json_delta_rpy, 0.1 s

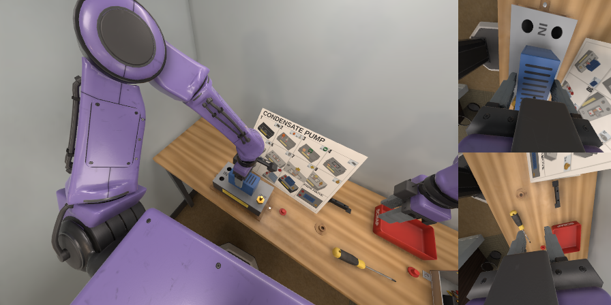R 430 -307 250, 1 0 -100, 99 -17 1, 38. L 403 112 139, 1 0 -100, 99 -13 1, 68. Base. Camera 116 33 689, 54 27 -80, 45 -89 0

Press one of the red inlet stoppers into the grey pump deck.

{"left": {"position": {"x": -0.7, "y": -3.7, "z": 13.2}, "rotation": {"roll": 0.0, "pitch": 0.0, "yaw": -1.5}}}
